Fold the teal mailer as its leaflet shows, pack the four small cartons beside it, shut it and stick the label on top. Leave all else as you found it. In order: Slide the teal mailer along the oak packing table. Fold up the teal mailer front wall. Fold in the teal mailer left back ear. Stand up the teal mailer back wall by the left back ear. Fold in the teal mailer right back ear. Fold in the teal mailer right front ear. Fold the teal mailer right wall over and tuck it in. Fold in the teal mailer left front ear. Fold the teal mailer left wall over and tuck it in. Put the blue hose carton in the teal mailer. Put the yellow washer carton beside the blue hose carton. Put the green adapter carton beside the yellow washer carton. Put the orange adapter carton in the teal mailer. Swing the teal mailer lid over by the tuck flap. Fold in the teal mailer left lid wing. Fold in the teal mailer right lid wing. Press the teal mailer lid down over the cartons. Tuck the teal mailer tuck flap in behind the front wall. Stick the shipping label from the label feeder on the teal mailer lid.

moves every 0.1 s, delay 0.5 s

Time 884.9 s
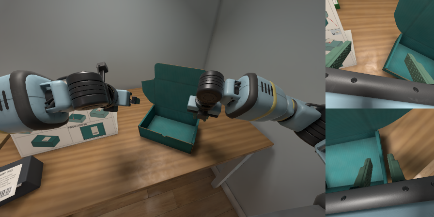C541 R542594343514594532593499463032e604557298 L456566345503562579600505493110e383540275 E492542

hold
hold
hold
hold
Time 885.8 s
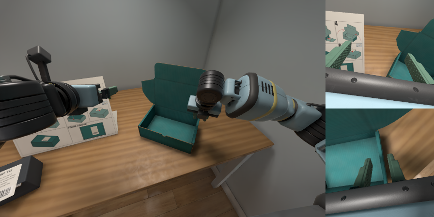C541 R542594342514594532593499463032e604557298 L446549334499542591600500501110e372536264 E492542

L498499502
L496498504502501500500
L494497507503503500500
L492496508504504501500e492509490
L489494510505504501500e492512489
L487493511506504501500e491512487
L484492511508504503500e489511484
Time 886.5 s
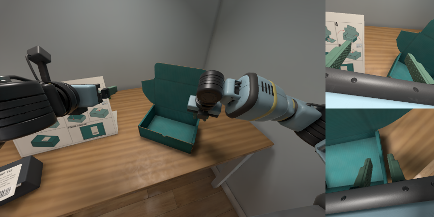C541 R542594342514594532593499463032e604557298 L445549335500541591600500500110e372537263 E492542

L480490511509505504500e488511480
L476490511510505506500e487511477
L472488510511504508500e487511475
L469488509512504510500e487511473
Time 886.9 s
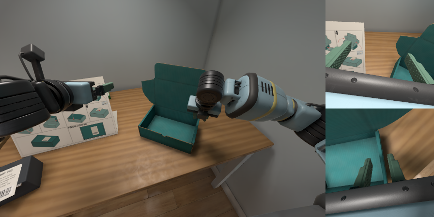C541 R542594343514594532593499463032e604557298 L442547338504536593600501495110e369540260 E492542

L466487506513504513500e487509470
L463489503514504516500e487508466
L461488499514504519500e488505463
L461490495513504523500e489502461
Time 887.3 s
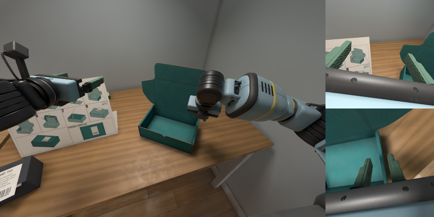C541 R542594343514594532593499463032e604557298 L432543343509523597599509489110e364545252 E492542

L462491491513504526500e491499461
L464493488512504529500e493496462
L466496484510505532500e495493460
L469498480509506534500
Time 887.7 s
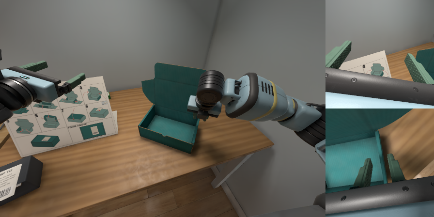C541 R542594343514594532593499463032e604557298 L417537346512505599594532487110e358549239 E492542

L472502477508506536500
L476507475505507539500
L480511473503509540500
L482514472500511541500
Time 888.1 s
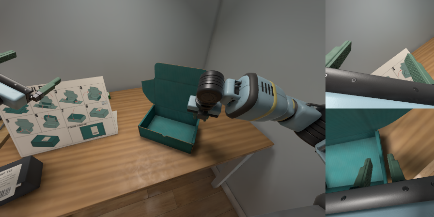C541 R542594342514594532593499463032e604557297 L399534340520493598567574492110e353547218 E492542

L483517469498512541500e508468473
L484521467495514540500
L484521465493516539500
L483522464491517538500e512465483
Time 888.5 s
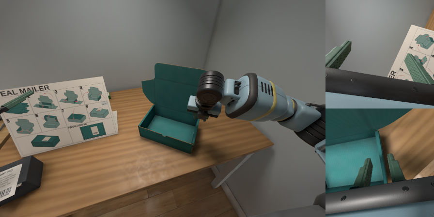C541 R542594343514594532593499463032e604557298 L388537330533499594515599496110e354539202 E492542

L482522463489517536500e513463488
L481519461487518534500e514464492
L480516460485518532500e515466496
L480513460483518529500e516467499
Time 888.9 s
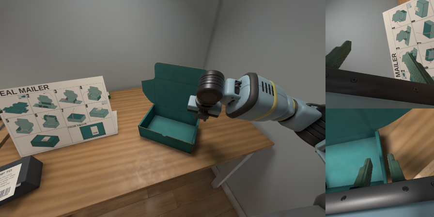C541 R542593342514594532593499463032e604557298 L381543318543523587461592494110e356528194 E492542

L480508461482518526500e516469502
L480504463482517523500e515471504
L482500465483515520500e515473506
L483496468483514518500
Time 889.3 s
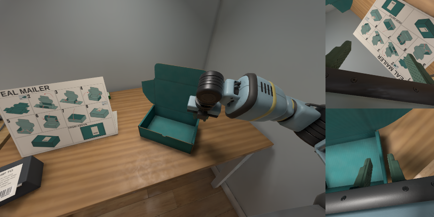C541 R542594343514594532593499463032e604557298 L373553302541560569418558498110e362514188 E492542

L485494471483512515500
L487492475484511513500
L488491478486510511500
L490491482488508509500
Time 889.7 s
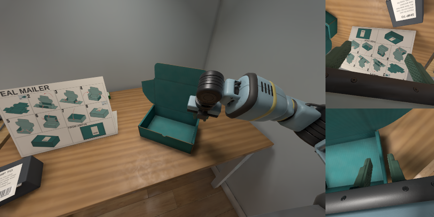C541 R542594343514594532593499463032e604557298 L363556283524589538403520513110e370498189 E492542

L493492485490506507500
L495493489492504505500
L496494492495503503500
L498497496497502502500
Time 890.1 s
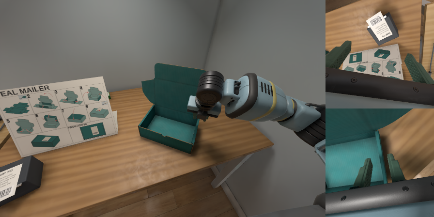C541 R542594343514594532593499463032e604557298 L357552272508599513404505527110e375490192 E492542

hold
L500500500
hold
hold
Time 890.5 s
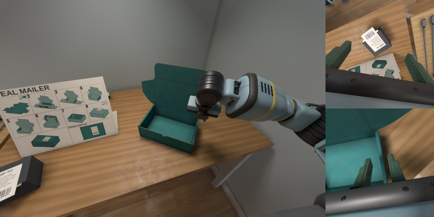C541 R542594343514594532593499463032e604557298 L354549267501600501406500534110e378486194 E492542

B500501498
B500503493
B499507485
B499512476
B499516468
B499519460
